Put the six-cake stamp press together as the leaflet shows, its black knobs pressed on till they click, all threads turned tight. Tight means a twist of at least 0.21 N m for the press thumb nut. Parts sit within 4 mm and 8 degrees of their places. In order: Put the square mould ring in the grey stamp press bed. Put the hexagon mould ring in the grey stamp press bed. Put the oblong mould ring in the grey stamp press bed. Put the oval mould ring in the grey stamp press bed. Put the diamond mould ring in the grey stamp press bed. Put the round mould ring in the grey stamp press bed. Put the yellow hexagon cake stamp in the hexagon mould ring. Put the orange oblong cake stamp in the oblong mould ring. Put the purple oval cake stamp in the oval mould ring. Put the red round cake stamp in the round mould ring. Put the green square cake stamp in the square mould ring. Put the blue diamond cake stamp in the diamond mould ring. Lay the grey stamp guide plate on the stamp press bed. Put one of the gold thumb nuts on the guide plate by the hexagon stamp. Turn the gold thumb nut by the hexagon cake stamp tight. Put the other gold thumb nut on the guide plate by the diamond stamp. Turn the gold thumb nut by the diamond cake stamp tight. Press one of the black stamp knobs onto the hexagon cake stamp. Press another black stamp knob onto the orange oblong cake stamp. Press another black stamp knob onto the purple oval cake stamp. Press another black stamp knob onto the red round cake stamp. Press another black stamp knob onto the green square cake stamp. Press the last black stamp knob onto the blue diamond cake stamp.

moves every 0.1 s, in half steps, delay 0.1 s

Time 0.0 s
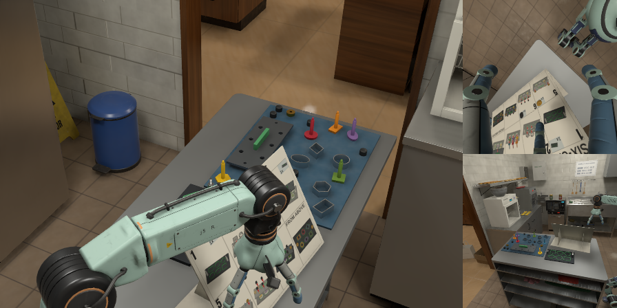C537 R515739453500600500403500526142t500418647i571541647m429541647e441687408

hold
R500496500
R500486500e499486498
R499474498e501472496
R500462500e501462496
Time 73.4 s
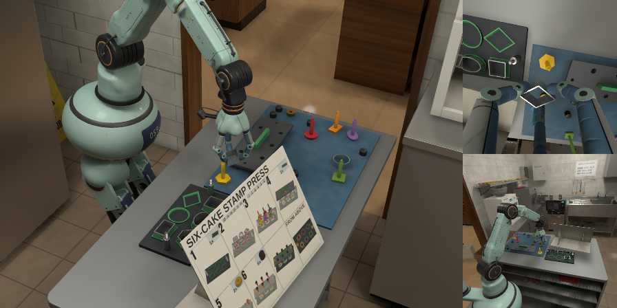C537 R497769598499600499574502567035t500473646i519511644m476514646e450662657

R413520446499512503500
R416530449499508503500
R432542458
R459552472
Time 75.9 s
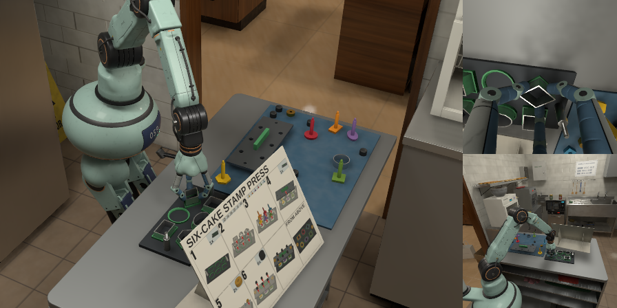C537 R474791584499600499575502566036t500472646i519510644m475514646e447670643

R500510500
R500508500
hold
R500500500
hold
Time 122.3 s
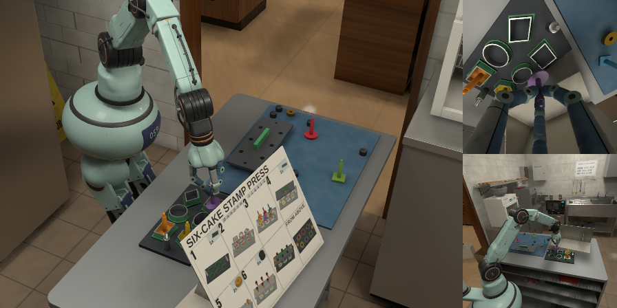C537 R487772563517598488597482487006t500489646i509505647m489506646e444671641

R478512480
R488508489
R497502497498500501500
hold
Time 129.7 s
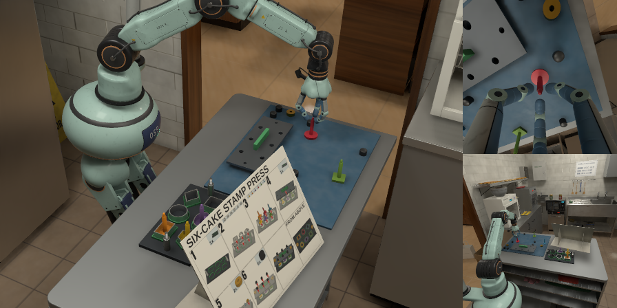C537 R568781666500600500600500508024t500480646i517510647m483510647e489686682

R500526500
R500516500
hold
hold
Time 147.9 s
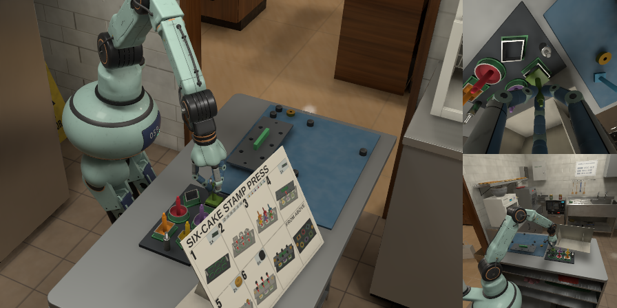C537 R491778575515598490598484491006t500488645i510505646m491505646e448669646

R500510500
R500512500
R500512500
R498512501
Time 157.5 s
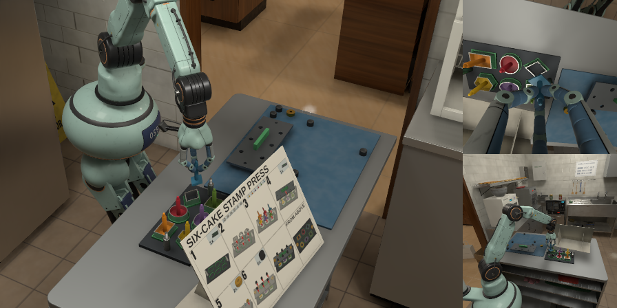C537 R476769583501600502572498570006t500490646i510505647m490506646e443663650

R491532499
R498518501
hold
hold
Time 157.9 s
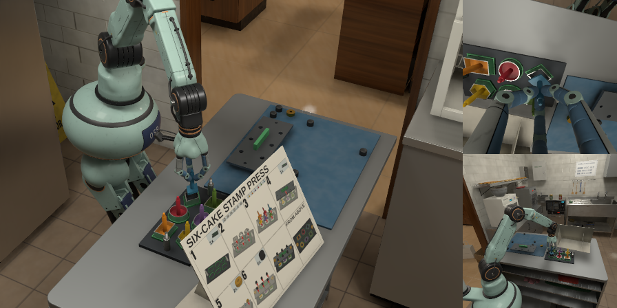C537 R475774583500600502571498570006t500490646i510505647m490506646e444665648

R500498500
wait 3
R497504499
R497510499
R498512501
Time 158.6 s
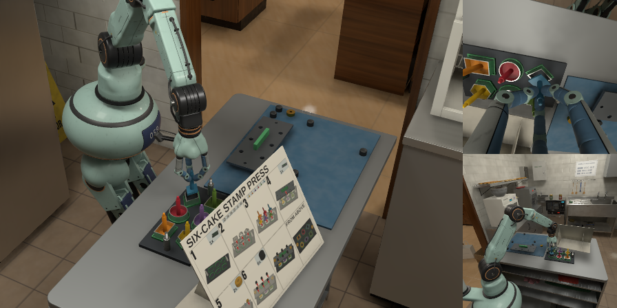C537 R475774582500600502571499570006t500490646i510505647m490506646e444665648

R498510501502500499500
R498510501
R498512501
R500512500
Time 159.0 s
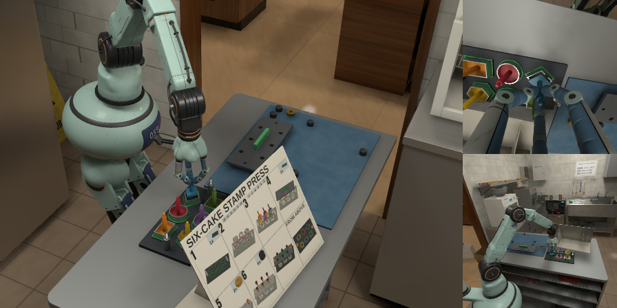C537 R474777582501600503571498570006t500490646i510505647m490506646e444666647

R500510500
R500510500m515490490
R500510500
R500512500
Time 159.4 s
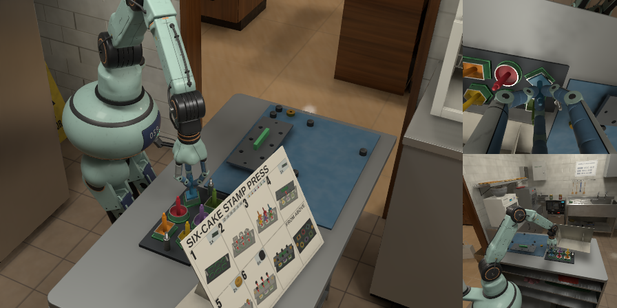C537 R474779582501600503571498570006t500490646i510505646m489506646e444666646

R500512500
R500510500
R500510500
R500512500
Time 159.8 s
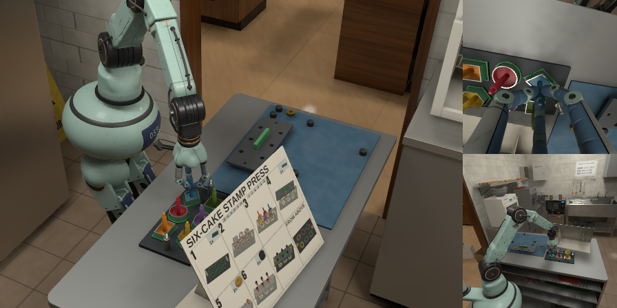C537 R474782582501600503571498570006t500490646i510505646m489505646e445668645

R502512499
R502510499
R500508500
hold
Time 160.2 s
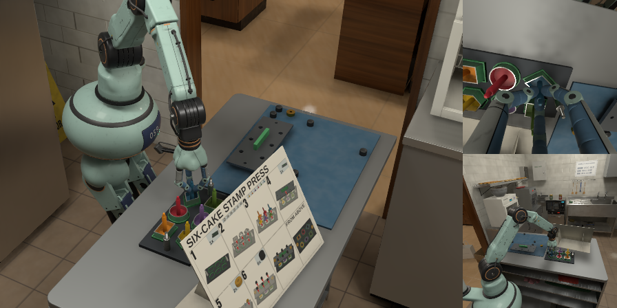C537 R474784582501600503571498570006t500490646i510505646m490505646e445668644

R500500500
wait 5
R500500500t500506497i491496495m508495496
R500498500t500499500i499500500m501500500
Rt500498500i502501500m498501500
R500494500t500496500i503502500m497502500
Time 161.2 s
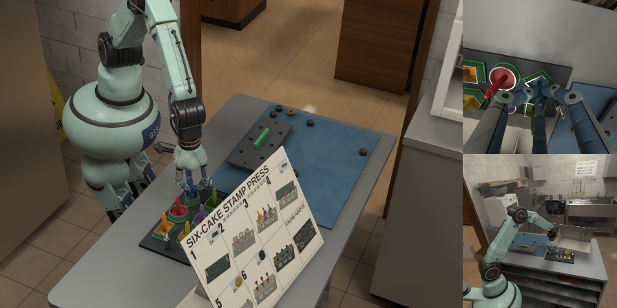C537 R474783582501600502571498570008t500488646i510506647m488506647e445668645

R500478500t500490499i510506499m491505499
R501460502t500490500i510506499m491506499
R515452518i507504500m494504500
R530450538500504500500
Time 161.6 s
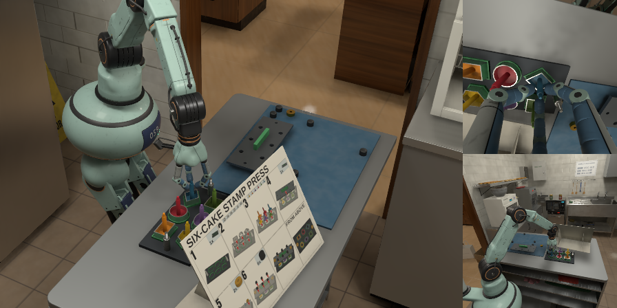C537 R475777583501600502571498570027t500479646i519511646m481511646e444665648

R544460553500514500500
R551474561500524500500
R551484561500532500500
R547486556500536500500
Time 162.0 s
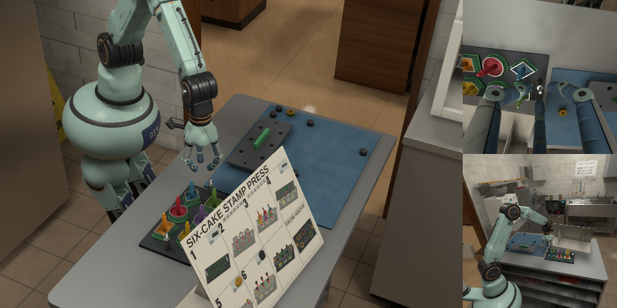C537 R484770595501600501580498560031t500477646i520512646m480512646e446660658

R544490554502536499500
R544492554502536499500
R546494554500536500500
R546494554500536500500
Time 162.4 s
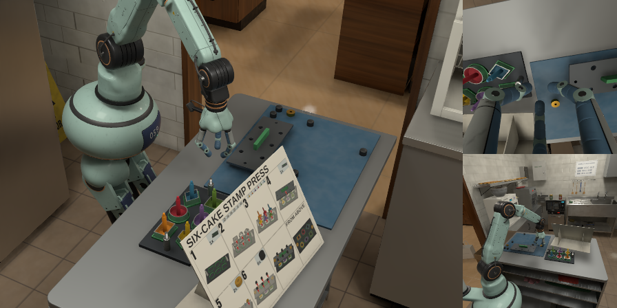C537 R494767607501600501593499536031t500477646i520512646m480512646e448658665

R545496556500536500500
R544498554500536500500
R546500554502536499500
R546502554502536499500
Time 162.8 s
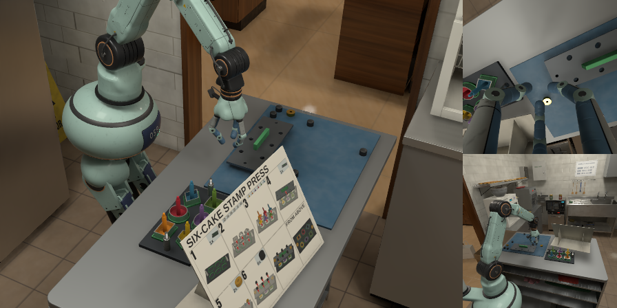C537 R504767619500600500600500509031t500477646i520512646m480512646e450657670

R546502554500536500500
R546504554500536500500
R547508556500536500500
R544512554502536499500
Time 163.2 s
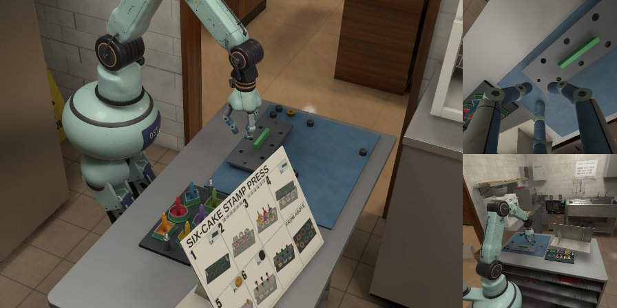C537 R514768631500600500598500482031t500477646i520512646m480512646e454658674

R547516556501534497500
R548524558500530500500
R544534553500520500500
R536540543502510499500
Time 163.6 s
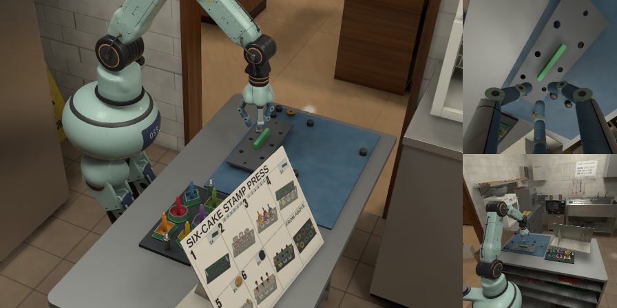C537 R524772644499600499591500459031t500477646i520512646m480512646e461660677

R521536524
R508528512
R503516503499500498500
hold
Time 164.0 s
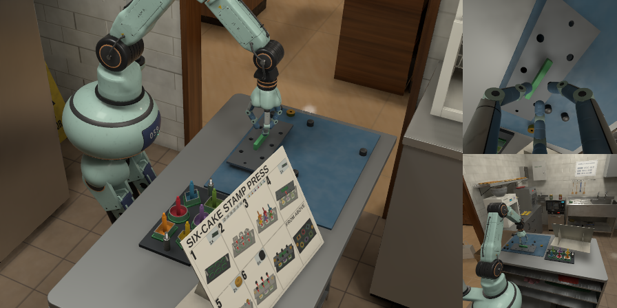C537 R528779649499600500590501457031t500477646i520512646m480512646e465663677

hold
R500500500
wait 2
R499512503
R497526503
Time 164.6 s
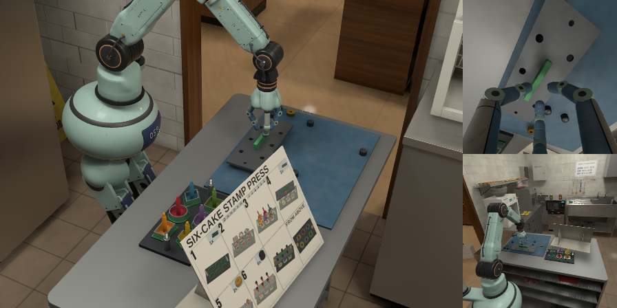C537 R528779649500600500590500457031t500477646i520512646m480512646e465663676

R497532503500498500500
R496530501
R498528501
R498524501
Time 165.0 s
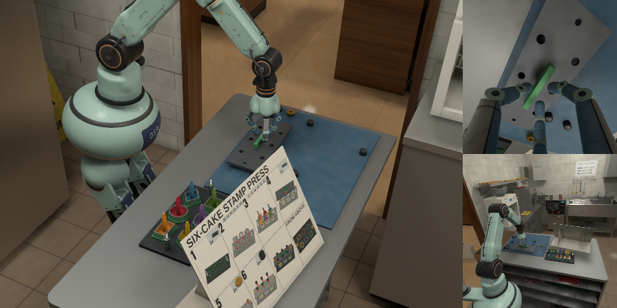C537 R527785649500600500590500457031t500477646i520512646m480512646e467665676

R500514500
hold
hold
hold
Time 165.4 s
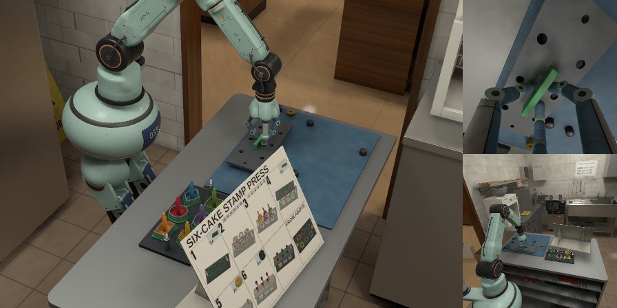C537 R527789649500600500590500457031t500477646i520512646m480512646e469667675

Rt500504500i496498500m504498500
hold
Rt500504500i496498500m504498500
Rt500504500i496498500m504498500
Rt500504500i496497500m504498500
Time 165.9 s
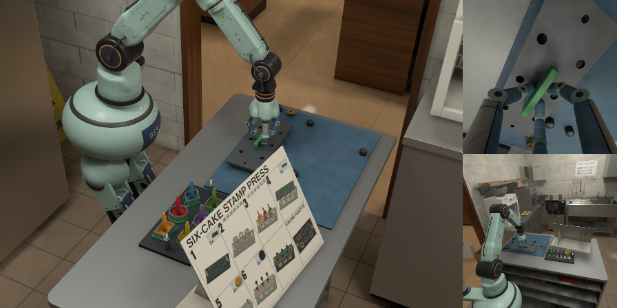C537 R527789649500600500590500457022t500481646i517510647m483510646e469666675

Rt500504500i496497500m504498500
Rt500499500i495497500m504497500
Ri495497500m500499500
Ri494496499
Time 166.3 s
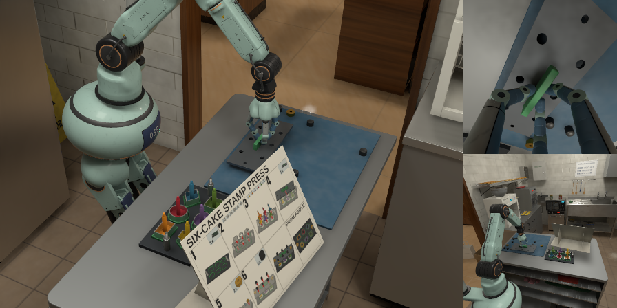C537 R527789649500600500590500457017t500482647i513509648m487508647e469666675

Ri494495499m499500499
Ri494495499
Ri494495499
Rt500501500i497496498m501499500
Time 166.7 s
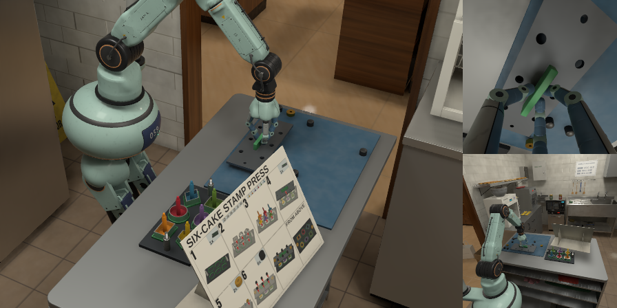C537 R527789649500600500590500457015t500481647i509507648m486508646e469667675

Rt500513494i483488487m516491491
Rt500524486i470481473m529483479
Rt500531480i465477463m534480469
Rt500530480i469478467m529482472
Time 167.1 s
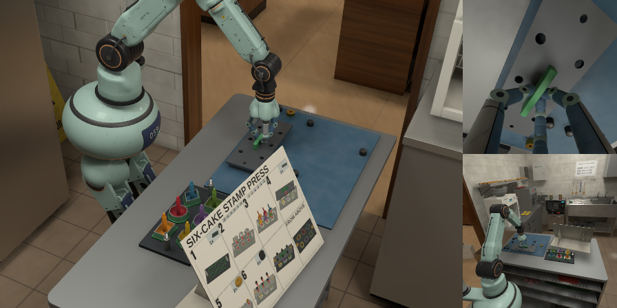C537 R527789649500600500590500457006t500483646i504506645m492506644e469667675

Ri470478468
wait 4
R500496500
hold
hold
R500474500
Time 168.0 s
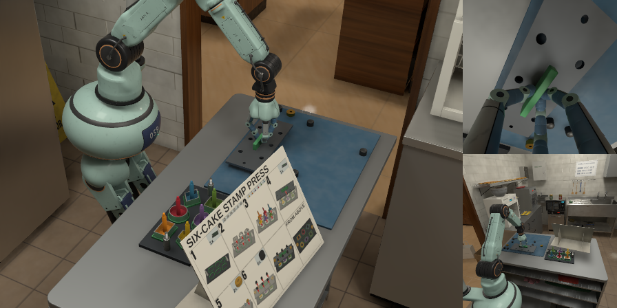C537 R527789649500600500590500457005t500484645i503505645m493506643e469667675

R498454494i471477469
R487440475
R475432454
R464436432
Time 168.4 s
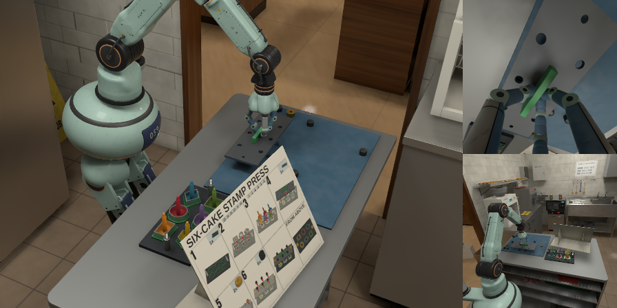C537 R525777644500600500590500457005t500484645i503505645m494506643e462662675

R456450416
R453462406
R452468405
R449474403
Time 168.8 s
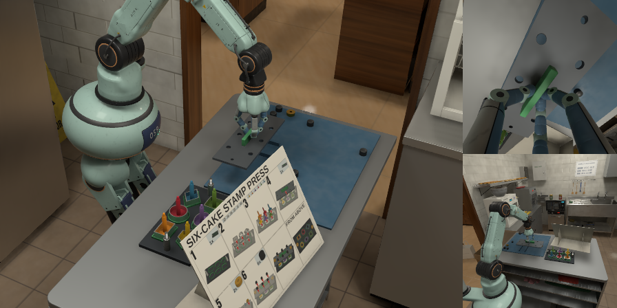C537 R515769624501600500590500457005t500484645i503505645m494506643e456660669

R449478403
R448482400t499530480i472476470m528482473
R449484401
R449488401499502503500
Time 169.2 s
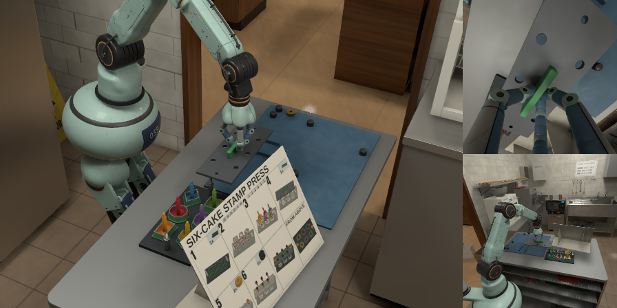C537 R506766605501600500590500457005t500484645i503505645m494506643e453661663

R451490403
R451492401
R448494400
R449498401
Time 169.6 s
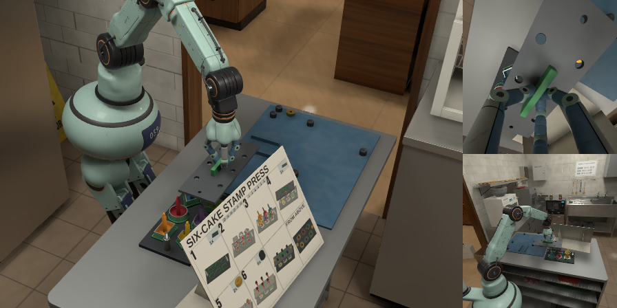C537 R494764580500600500590500457004t500484645i504505645m494506643e451668648

R451502407
R459504419
R467508435
R476510455t499531479i473475470
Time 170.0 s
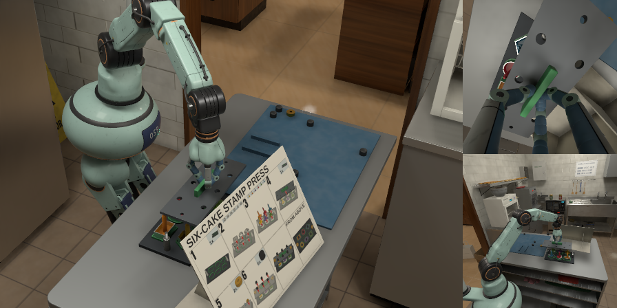C537 R485766562500600500590500457004t500484645i504505645m494506643e448677637

R484512474
R494506487
hold
hold
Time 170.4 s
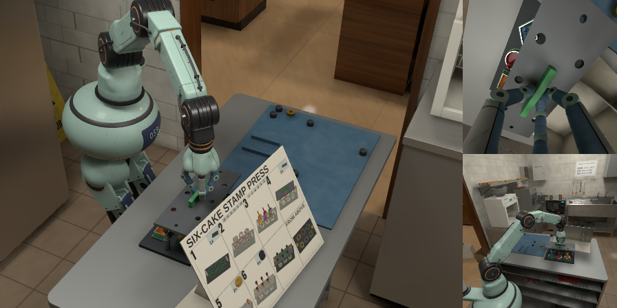C537 R483768558500600500590500457004t500484645i504505645m494506643e448680634

hold
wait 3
Rt499530479i474474471
R499498503
hold
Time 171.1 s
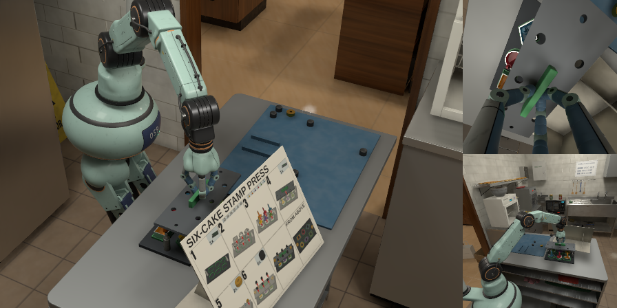C537 R483768558500600500590500457004t500484645i504505645m494505643e448679634

hold
R500494500
hold
R494496502t499531478
R484498508502500499500t499531478
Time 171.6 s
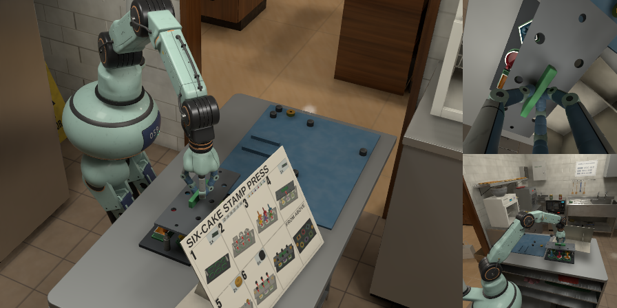C537 R483769559500600500590500457004t500484645i504505645m494505643e448679634

R474498511502502499500
R472498512502502499500
R476500510
R484506508
